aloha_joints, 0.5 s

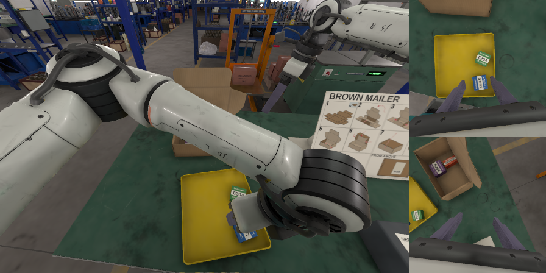R joints 110 35 -106 62 -68 84 -28, 610 -255 196, 12 15 -98, 80 -60 1, 92. L joints 101 -13 -94 107 -88 88 136, 251 -105 94, 16 5 -99, 26 -97 -1, 74. Torso joints 333. Base. Head 0 46. Camera 151 0 483, 70 0 -72, 0 -100 0
[1.767, -0.235, -1.635, 1.876, -1.530, 1.531, 2.368, 0.58, 1.925, 0.614, -1.857, 1.086, -1.195, 1.463, -0.484, 0.72, 0.333, 0.000, 0.000, 0.000, 0.001, 0.799]

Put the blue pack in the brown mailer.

[1.733, -0.301, -1.678, 1.861, -1.562, 1.499, 2.440, 0.58, 1.925, 0.616, -1.857, 1.088, -1.195, 1.462, -0.484, 0.72, 0.333, 0.000, 0.000, 0.000, 0.000, 0.797]
